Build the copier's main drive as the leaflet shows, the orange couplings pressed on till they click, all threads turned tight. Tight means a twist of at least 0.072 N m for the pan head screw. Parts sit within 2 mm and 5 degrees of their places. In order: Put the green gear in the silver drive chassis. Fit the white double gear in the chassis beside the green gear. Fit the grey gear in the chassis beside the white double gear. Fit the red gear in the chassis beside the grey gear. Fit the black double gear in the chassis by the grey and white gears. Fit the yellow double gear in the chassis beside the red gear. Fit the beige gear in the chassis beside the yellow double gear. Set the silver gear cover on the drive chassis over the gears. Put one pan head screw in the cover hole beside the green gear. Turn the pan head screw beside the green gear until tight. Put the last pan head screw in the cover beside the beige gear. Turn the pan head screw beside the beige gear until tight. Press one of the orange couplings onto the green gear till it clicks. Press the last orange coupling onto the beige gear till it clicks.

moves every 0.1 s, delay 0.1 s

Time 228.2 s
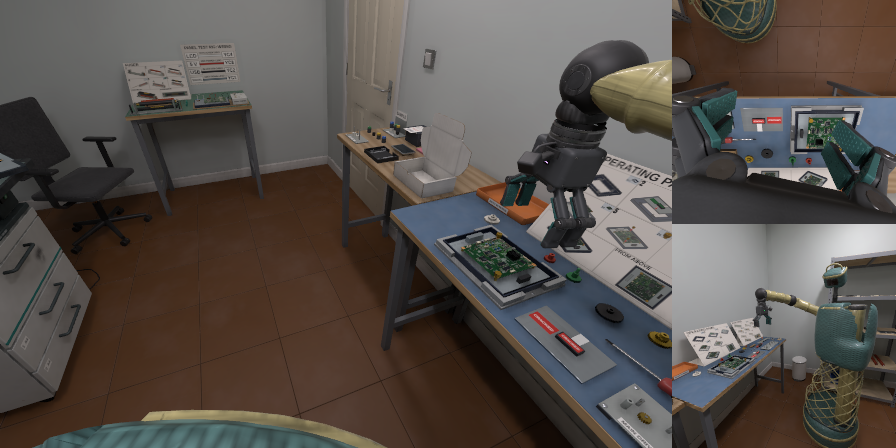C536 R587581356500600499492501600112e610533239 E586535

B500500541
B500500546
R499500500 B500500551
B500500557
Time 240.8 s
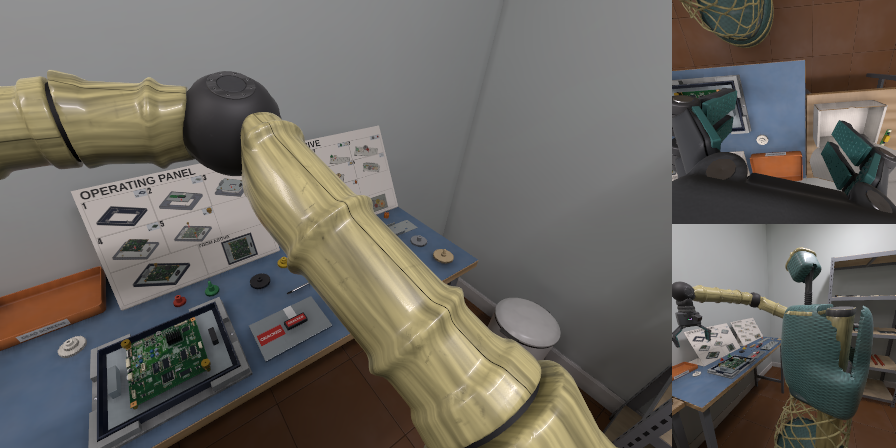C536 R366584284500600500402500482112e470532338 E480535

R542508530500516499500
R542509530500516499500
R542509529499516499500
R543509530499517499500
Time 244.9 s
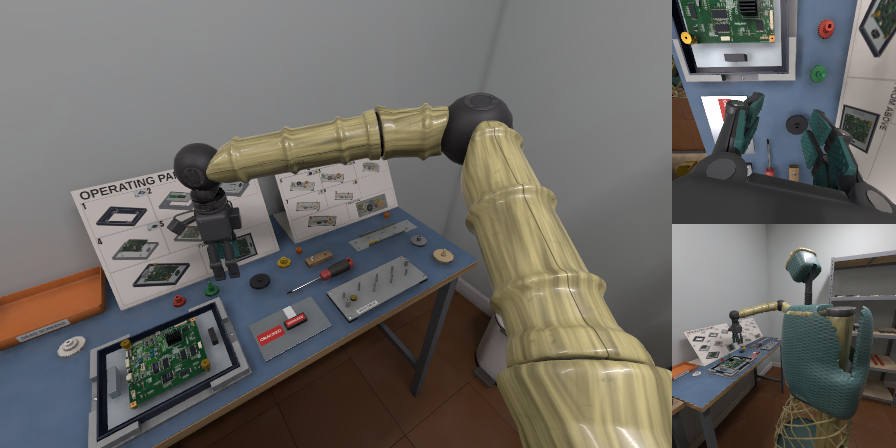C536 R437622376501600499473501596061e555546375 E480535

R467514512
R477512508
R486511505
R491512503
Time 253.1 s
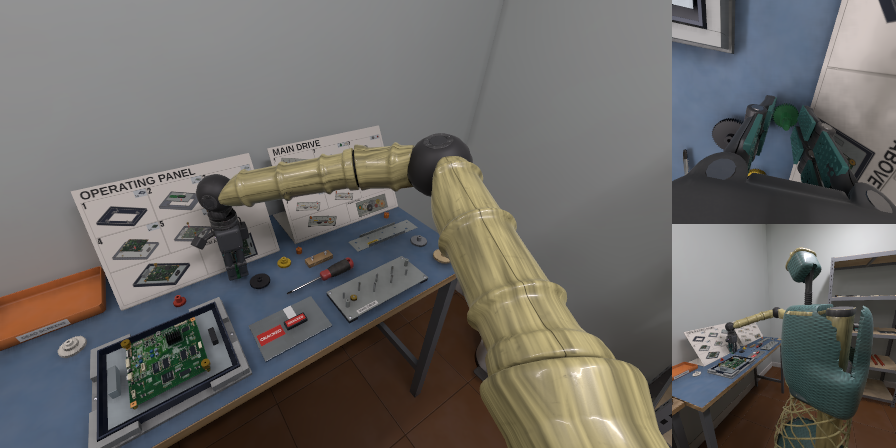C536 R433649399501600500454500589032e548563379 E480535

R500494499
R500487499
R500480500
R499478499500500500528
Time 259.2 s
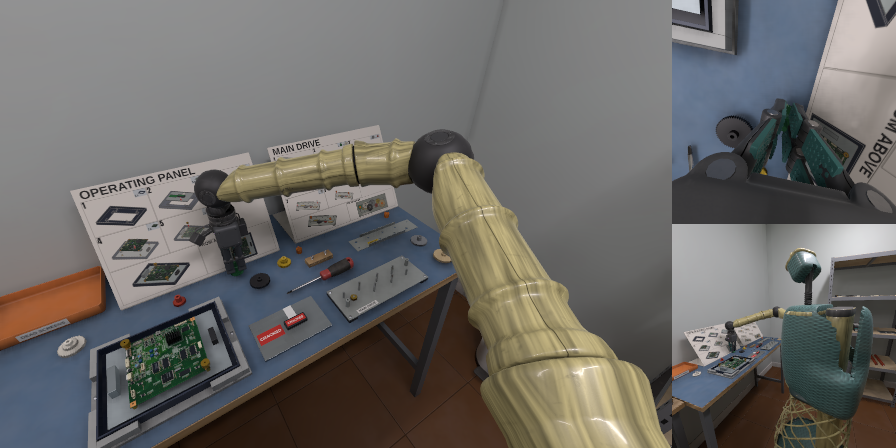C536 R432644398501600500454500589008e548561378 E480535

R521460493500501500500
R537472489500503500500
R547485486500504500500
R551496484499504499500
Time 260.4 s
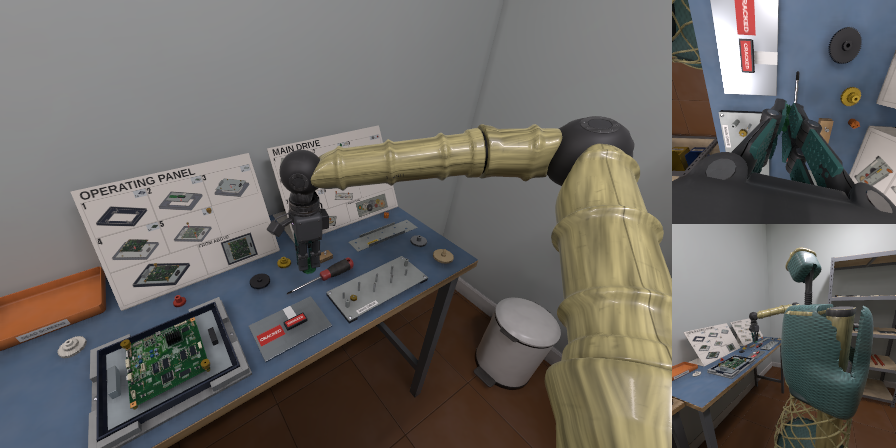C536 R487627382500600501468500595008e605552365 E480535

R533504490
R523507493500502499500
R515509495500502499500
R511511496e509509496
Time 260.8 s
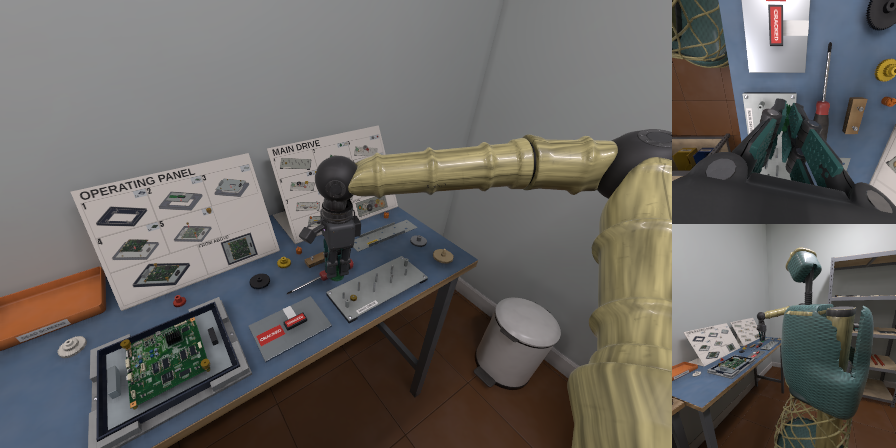C536 R502629377500600500472500596008e620555357 E480535

R508513497e506510498
R504514499
R501513500
R500512499
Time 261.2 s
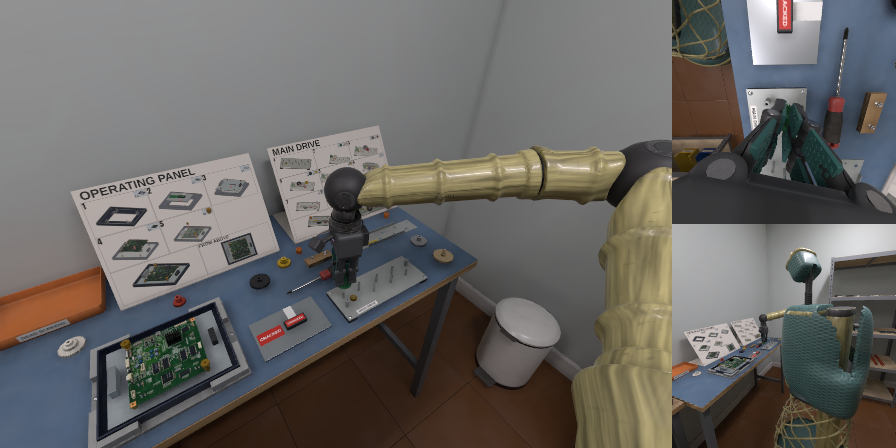C536 R506634376500600500473500596008e623558356 E480535

hold
hold
R499500500
hold
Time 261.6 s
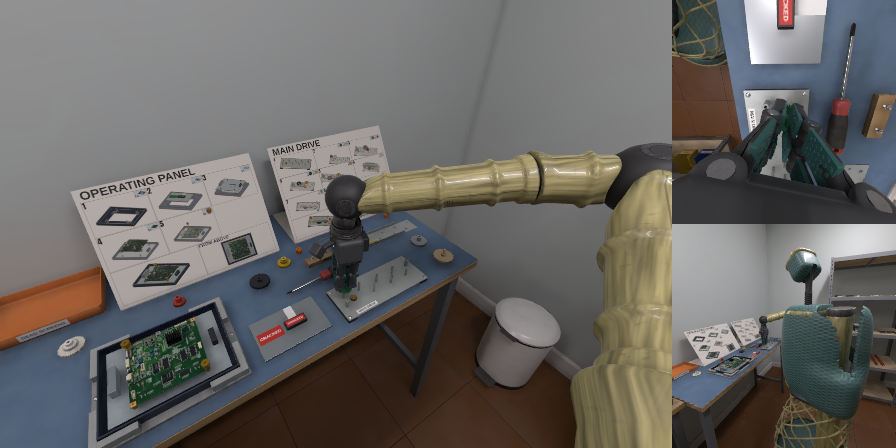C536 R506637376500600500473500596008e623559356 E480535

hold
hold
hold
R499504499
R499508499
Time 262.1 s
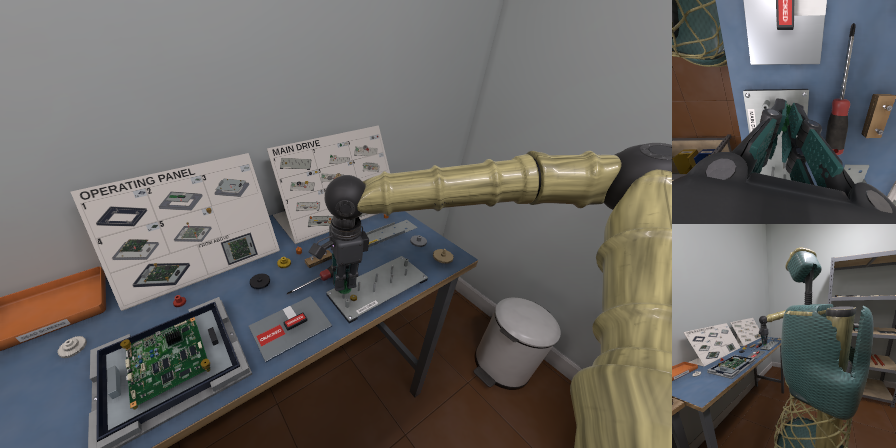C536 R506638376500600500473500596007e623559357 E480535

R500509500500499500500
R500507500
R500506499
R500506500
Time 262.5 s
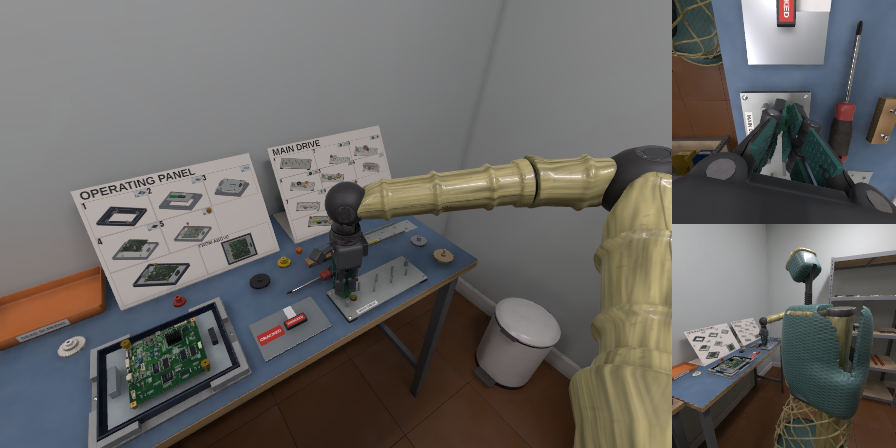C536 R506641376500600500472500596007e622561357 E480535

hold
R501501500
hold
hold
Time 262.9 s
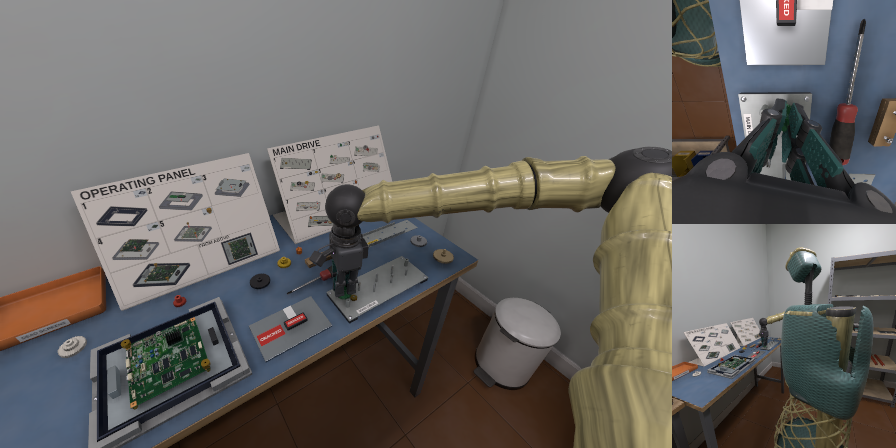C536 R506643376500600500472500596007e622561357 E480535

hold
R500503500
R500507500
R500508500
R500507500
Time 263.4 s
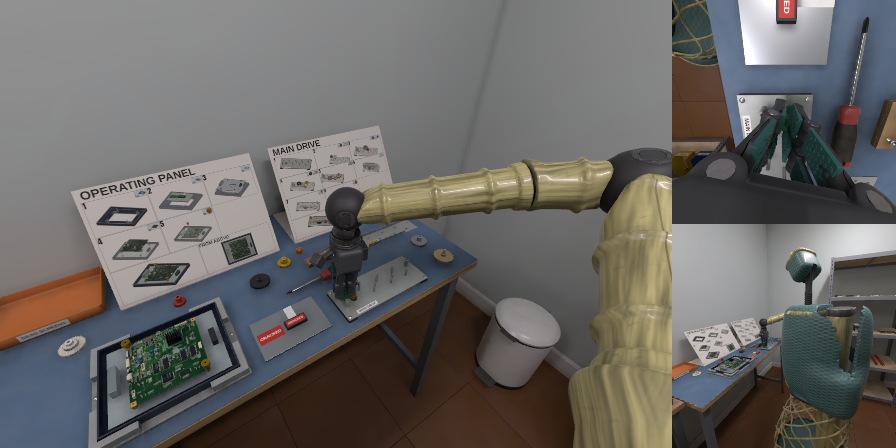C536 R506645376500600500472500596007e622562357 E480535

hold
hold
R500501500500500499510
R500501500500500499507
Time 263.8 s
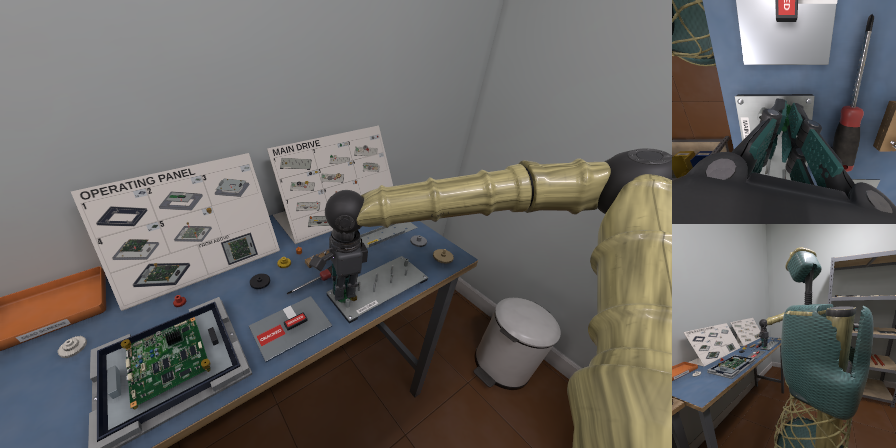C536 R506646376500600500472500596007e622562358 E480535

hold
hold
hold
hold
hold
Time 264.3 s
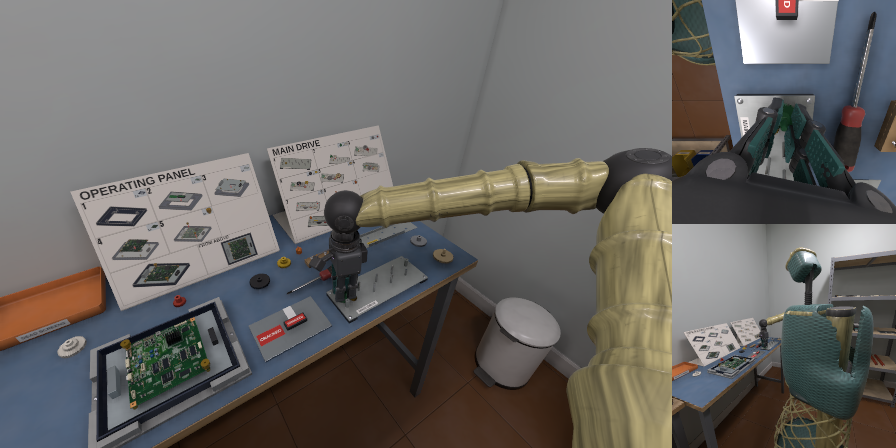C536 R506646376501600500472500596015e621562358 E480535

R500491500
R499480499
R494468498e498490499
R486462496500501500540
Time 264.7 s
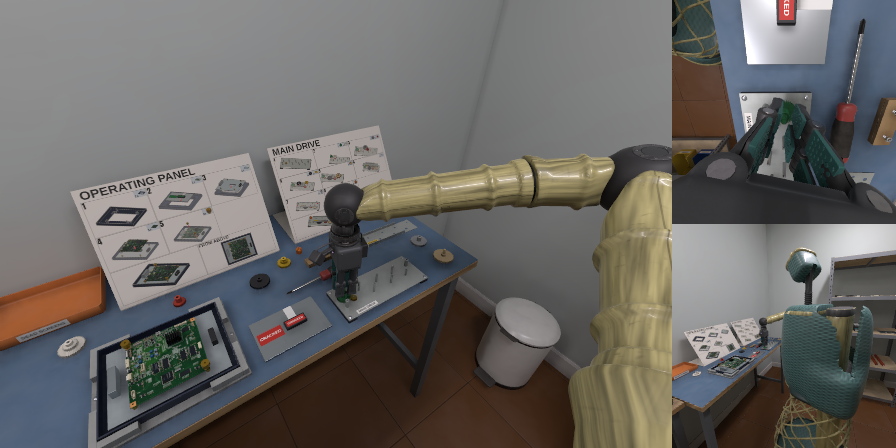C536 R505640376501600500472500596015e622560357 E480535

R470471493500502500540
R457484490500504500540
R449494489500505500520e453489522
R448498488500504500500e449493522
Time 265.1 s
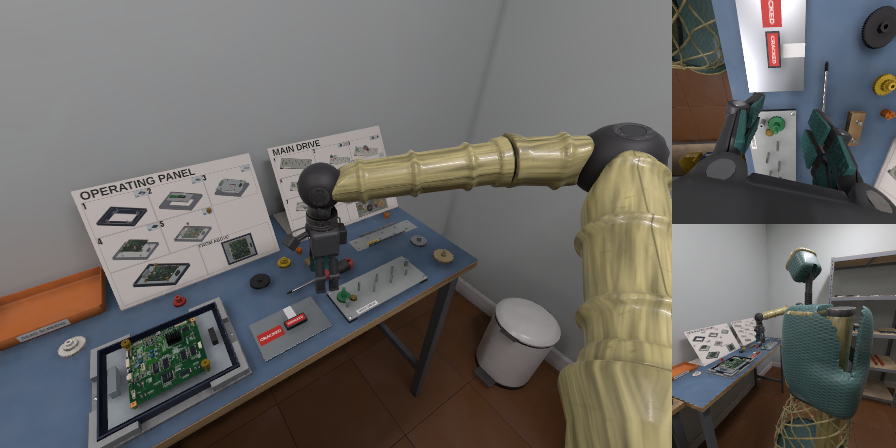C536 R491629373501600500477500597060e612553362 E480535

R449500488500504500500
R449500487500504500500
R448500487500504501500
R447500487500503501500e448496512
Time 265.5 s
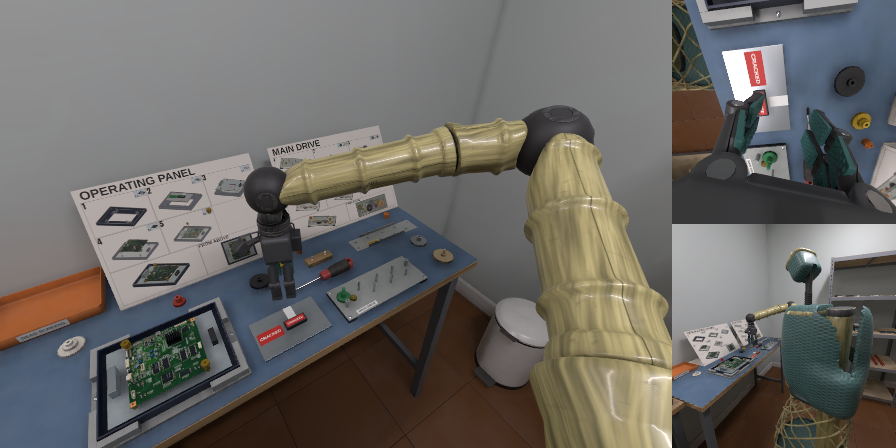C536 R468629367502600500483500598061e588549370 E480535

R448500488500503501500e448498510
R448500488500504501500e448499508
R448500488500504501500
R448500488500504501500
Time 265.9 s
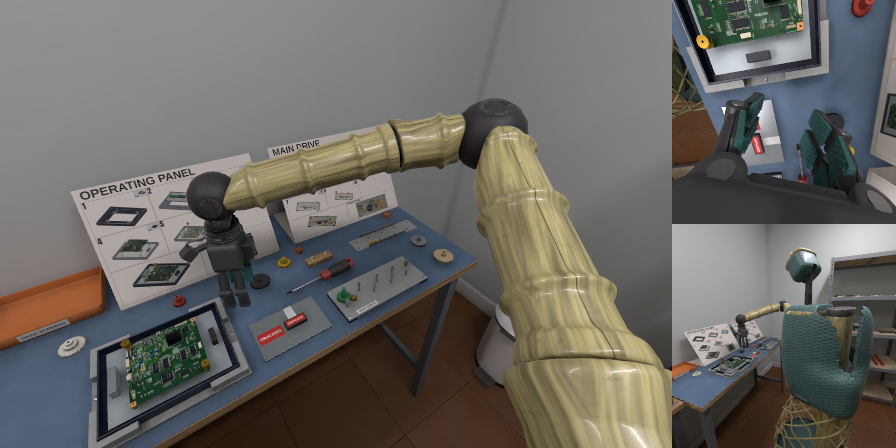C536 R445630362501600500488500599061e565548375 E480535

R449500488500504501500
R449500488500504501500
R449500488500504500500
R448500488500504500500e449503494
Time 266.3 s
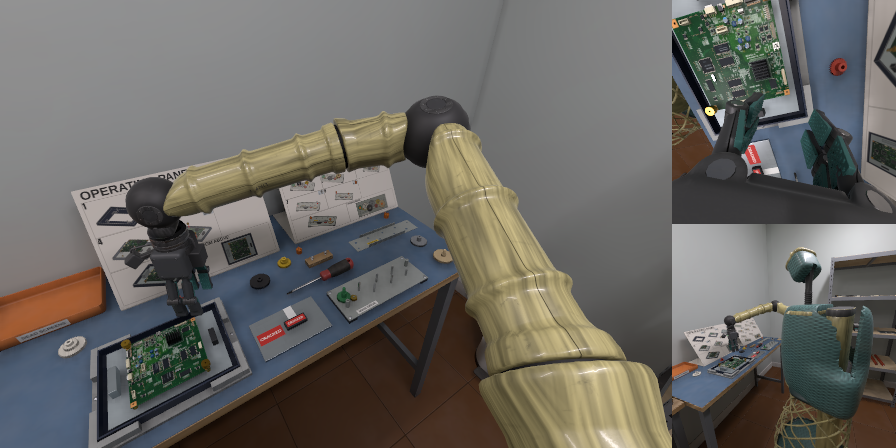C536 R422630356501600499495501600061e541547375 E480535

R448500489501504501500e451506493
R449500489501504501500
R449499488501504501500
R448500488500503501500
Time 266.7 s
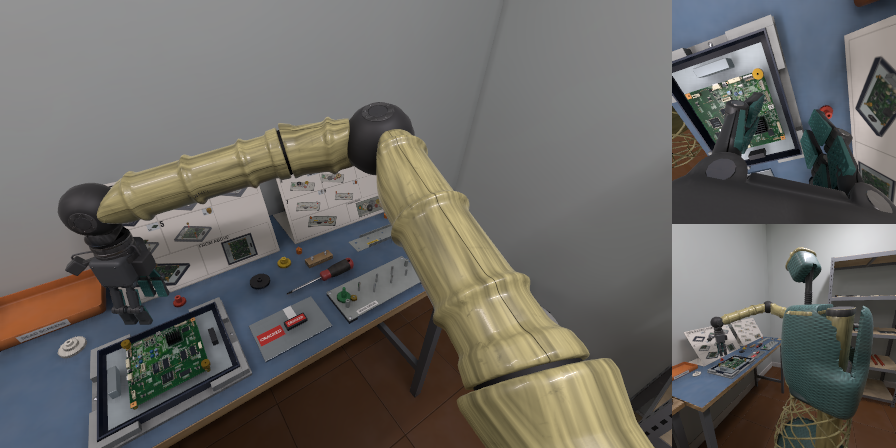C536 R399630351502600500501500600061e518548371 E480535

R449500489500503501500
R450500489501504501500
R451500489501504501500
R453500489501504501500
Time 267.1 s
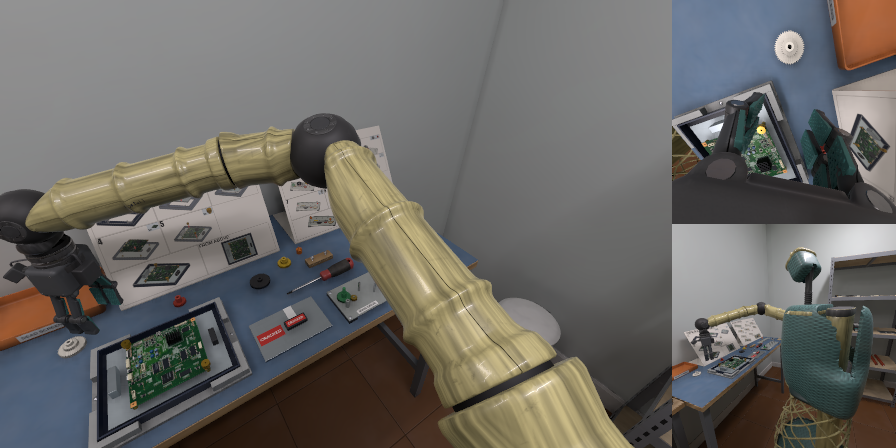C536 R377630346502600499506500600061e496550363 E480535

R461500492500504501500
R470501494500503501500
R479503497
R485506498501501501500
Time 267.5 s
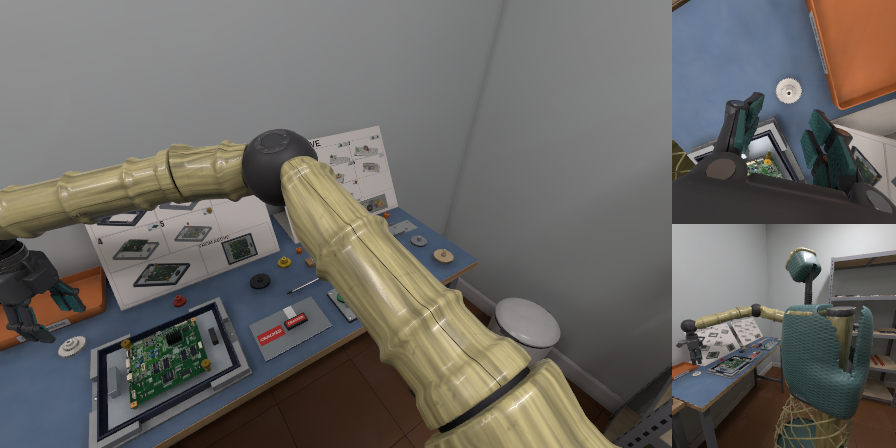C536 R361630342501600499511501599061e480554355 E480535

R490509499
R493512499
R496514499
R498514500
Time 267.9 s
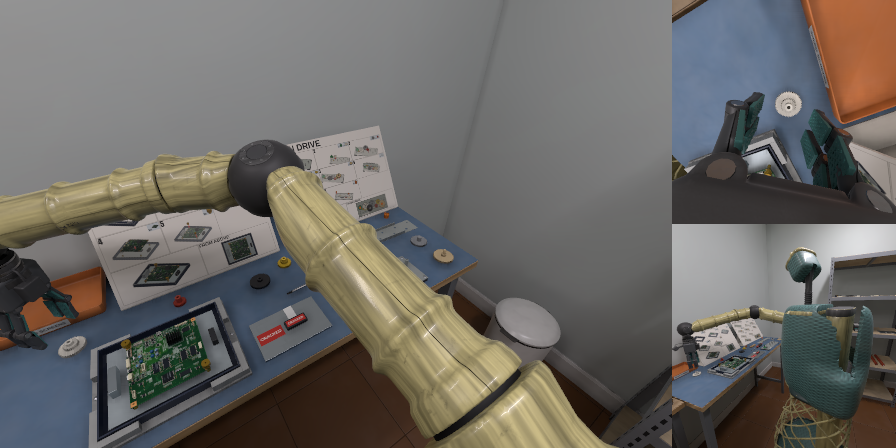C536 R357635341501600500512500599061e475557352 E480535

R499513500
R500511500
R501506501
hold
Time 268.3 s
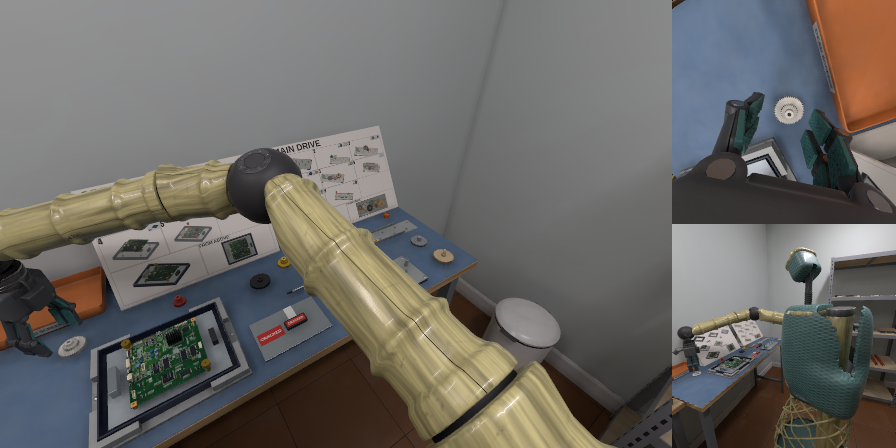C536 R356640341501600500512500599061e474560352 E480535

hold
hold
hold
R501504502500500500464
R503508505
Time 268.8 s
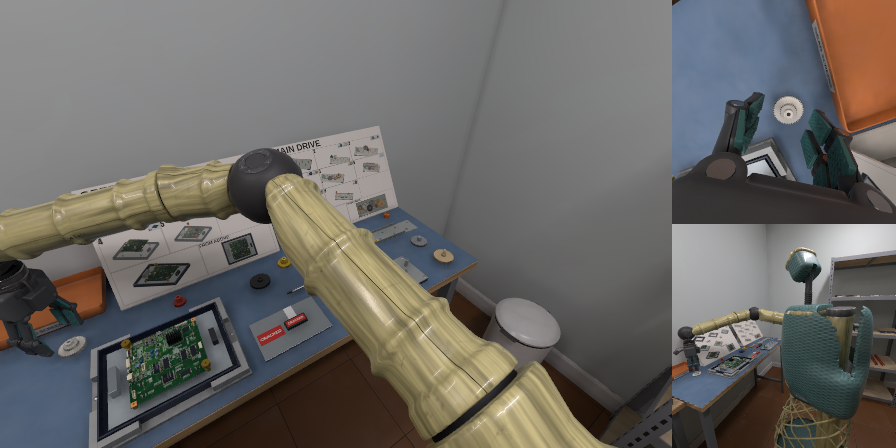C536 R356640341501600500512500599061e474560352 E480535

R503512505
R501515502
R500513500
R500509500
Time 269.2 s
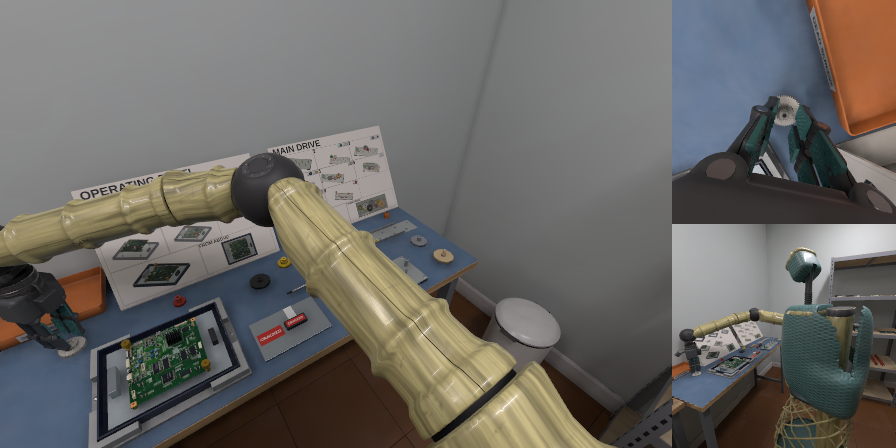C536 R357645343501600500512500599025e474563353 E480535

R500504500
hold
R500499500500500500476
hold
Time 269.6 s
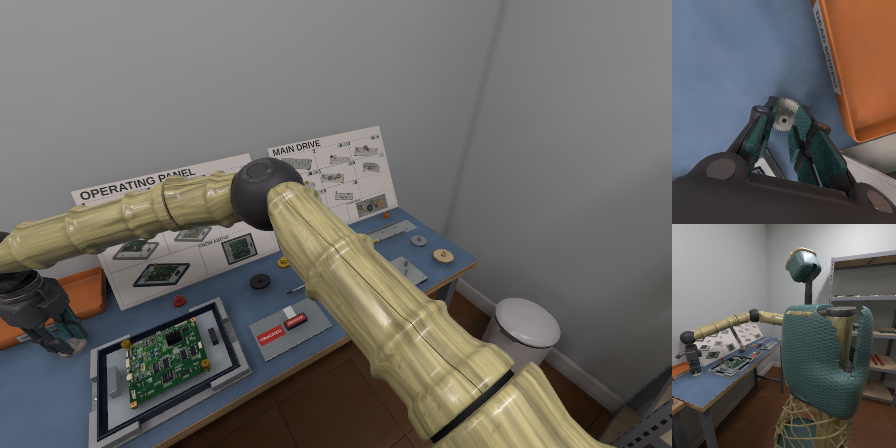C536 R357648343501600500512500599025e474564353 E480535

hold
hold
R500500499
hold
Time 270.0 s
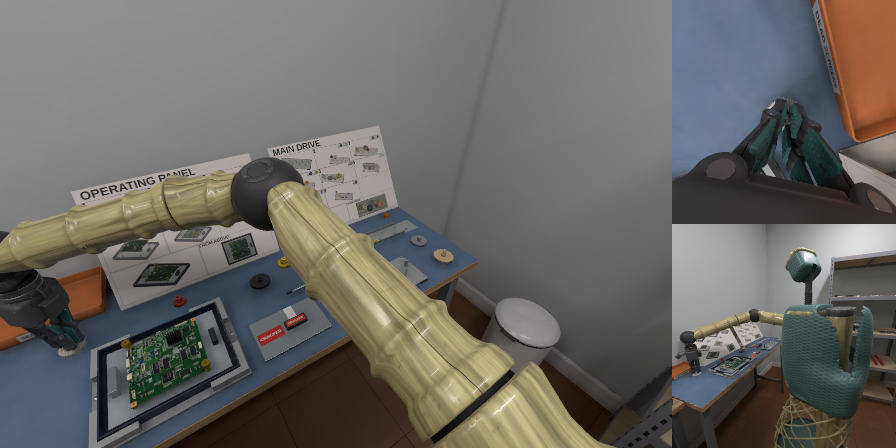C536 R357648343501600500512500599007e474564353 E480535

hold
hold
R500491500
R501480500
R503465500
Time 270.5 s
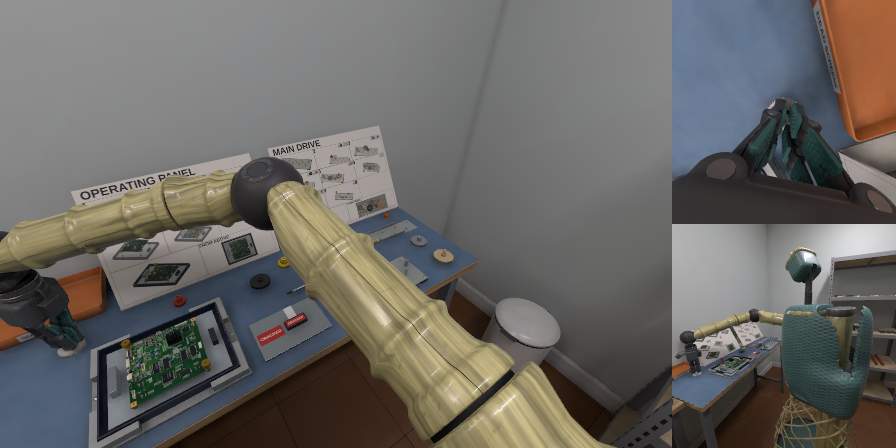C536 R357646343501600500512500599007e474563353 E480535

R507456501
R522461505
R538473509
R549487513
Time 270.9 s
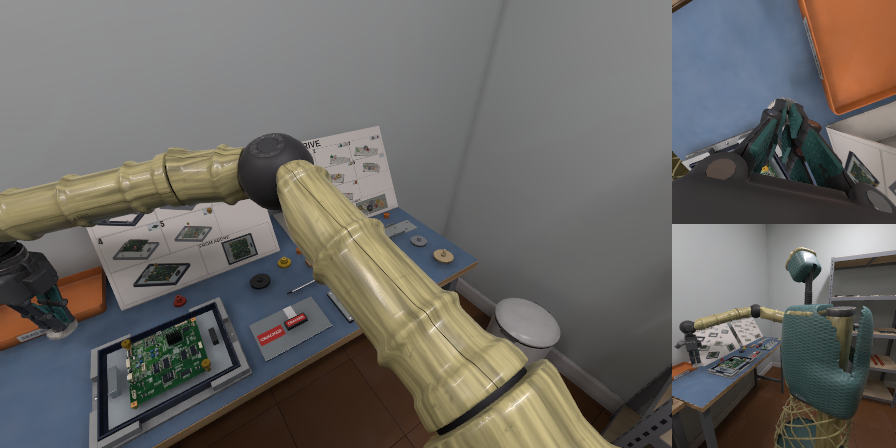C536 R362630344500600500512500599007e481554355 E480535

R553496514
R553500513
R554501513
R554501513
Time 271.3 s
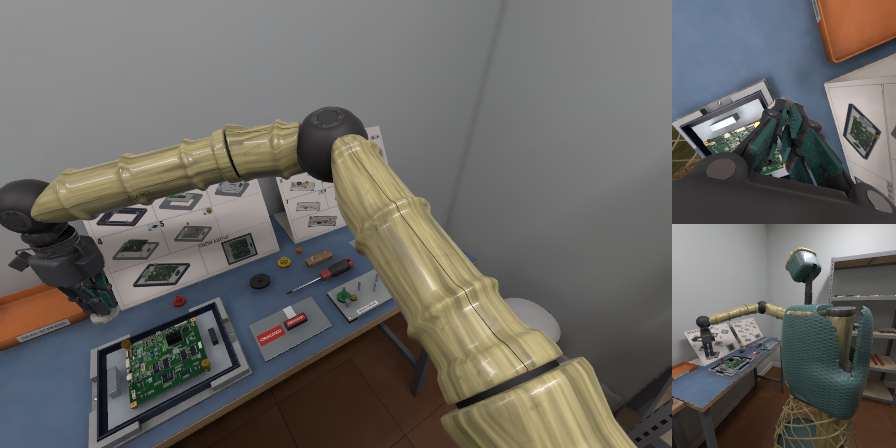C536 R384626350500600500512500599007e502548365 E480535

R555501514
R554501514e552498513
R554501513e552500511
R554501513e552499508
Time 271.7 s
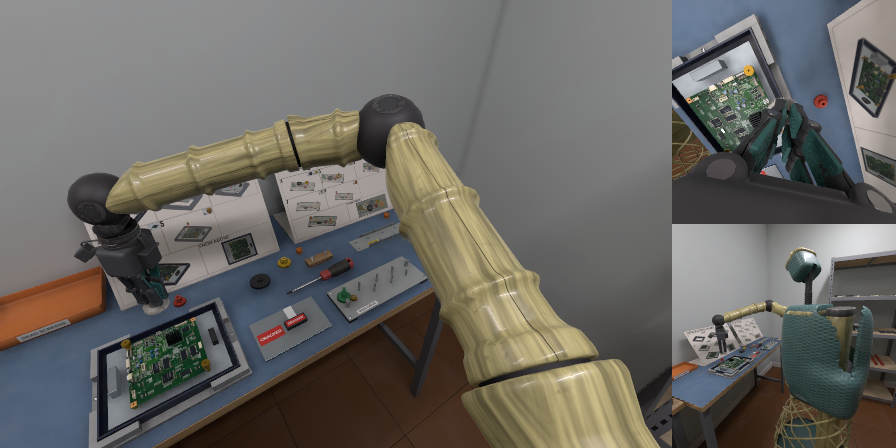C536 R407626356500600500512500599007e525545372 E480535

R554501513e552499505
R554501513e553500503
R554501513e553501501
R553500513500500499500e553501499
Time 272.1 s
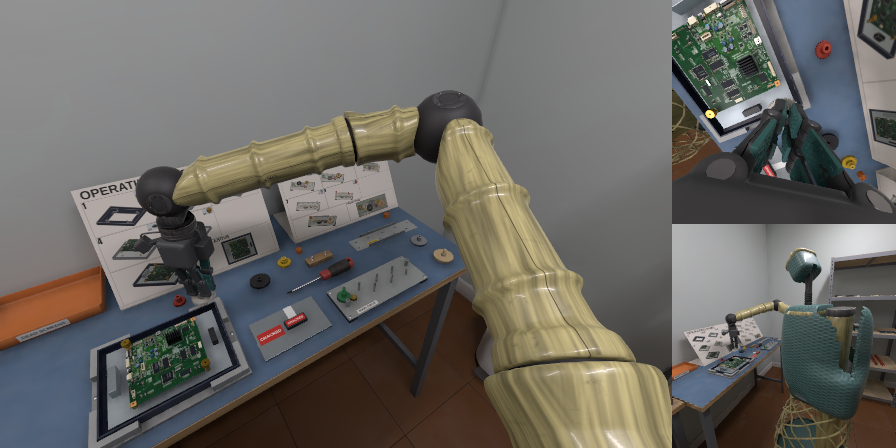C536 R431626361500600500512500599007e548544375 E480535

R553500513e553502496
R554501513e553504494
R554502513
R554501514
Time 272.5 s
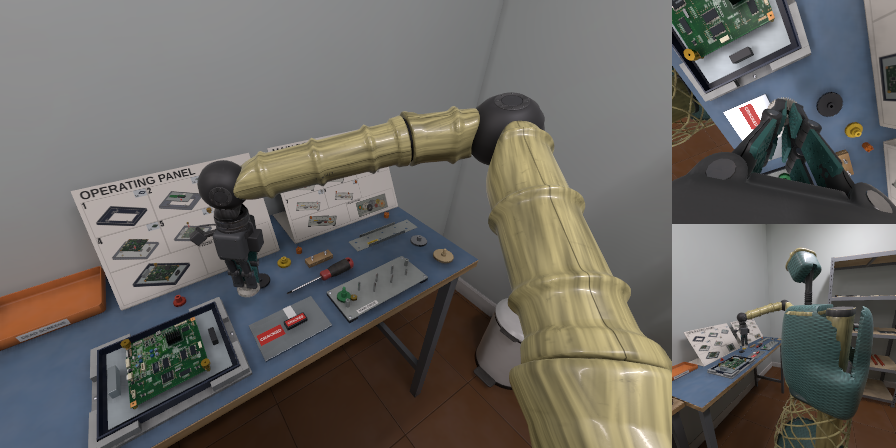C536 R454626367500600500512500599007e573546373 E480535

R553500513
R553500513
R554501513e551512483
R554501513
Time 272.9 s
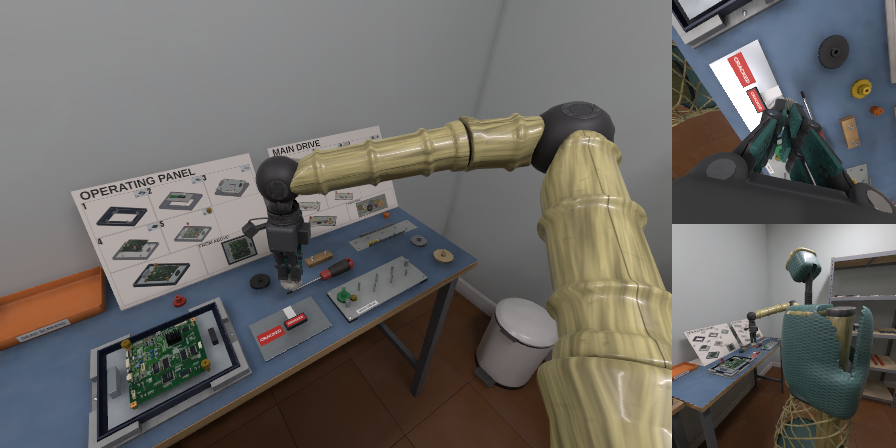C536 R478626373500600500512500599007e596548367 E480535

R553501513
R549500512
R544500511
R534501508
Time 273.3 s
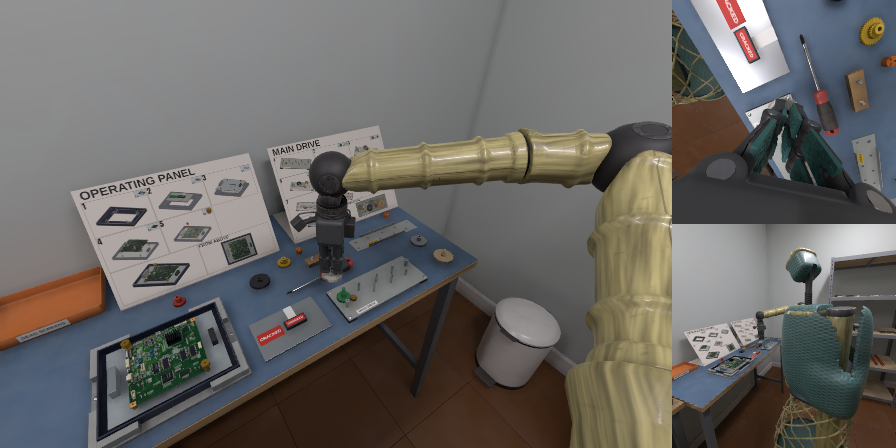C536 R501626379500600500512500599007e618553358 E480535

R526502506
R518506505
R512509503e510510495
R507512502
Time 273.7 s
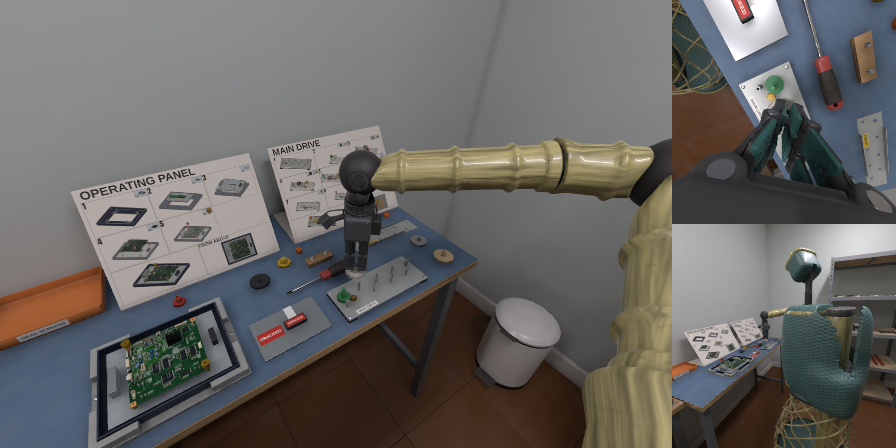C536 R513628382500600499512501599007e629556351 E480535

R503514501
R501515500
R500514499
R499511500
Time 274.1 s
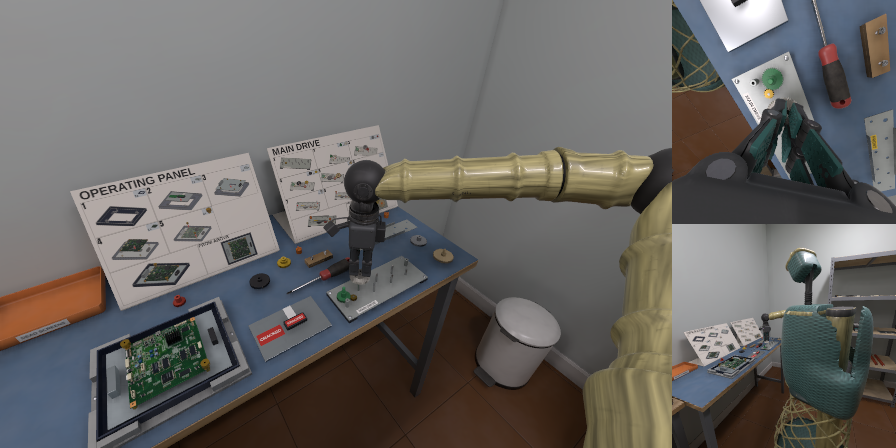C536 R516634383501600499512501599007e630559351 E480535

R499508500
R499507500
R499506500
R500504500
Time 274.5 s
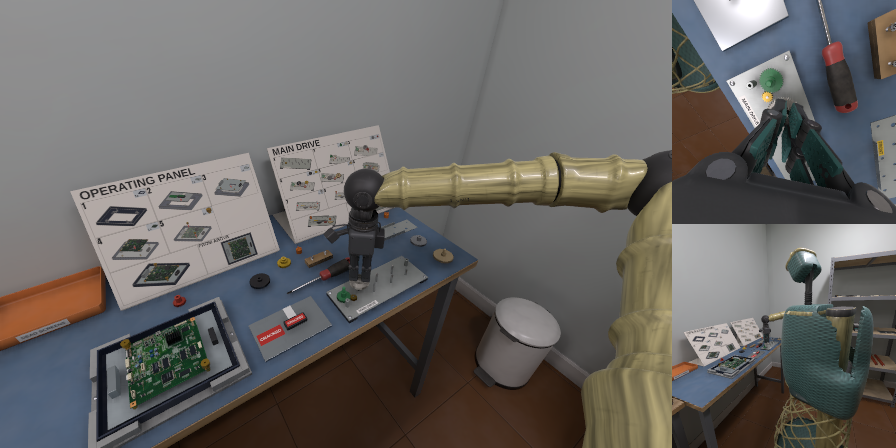C536 R515638383501600499512501599007e630560352 E480535

hold
hold
hold
hold
R499505500
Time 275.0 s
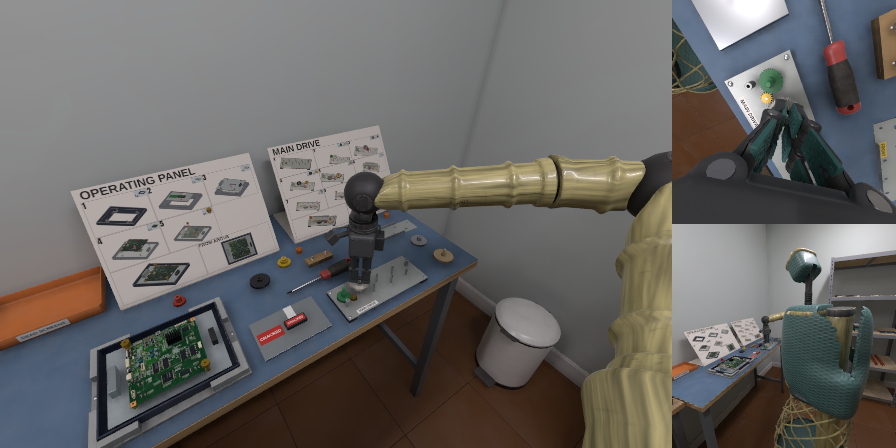C536 R515639383501600499512501599007e630560352 E480535

R499511500
R499513500
R500511500
R500506500
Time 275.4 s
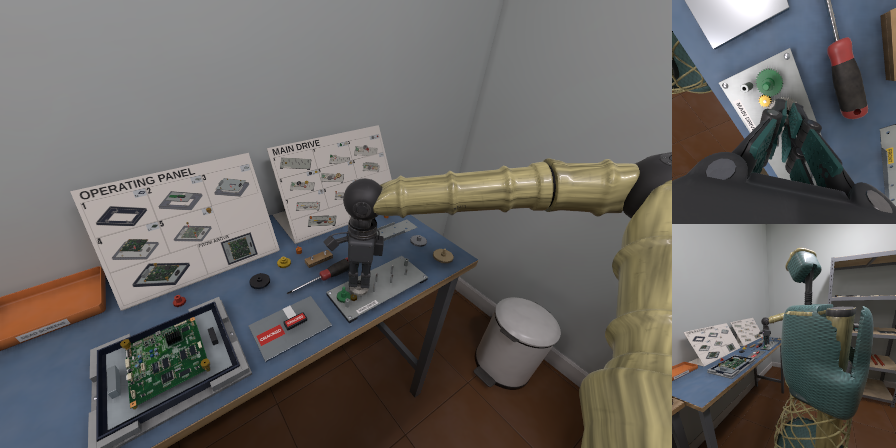C536 R515643383501600499512501599007e629561352 E480535

hold
hold
R499501500500500500510
R499501500501500500507
hold
